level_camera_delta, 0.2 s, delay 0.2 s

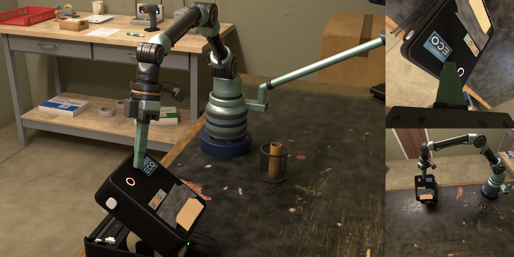R -116 488 888, -12 95 -28, 46 -20 -87, 0. Camera 725, 0 42 91, 100 0 0

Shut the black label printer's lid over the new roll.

R448555518500510500500
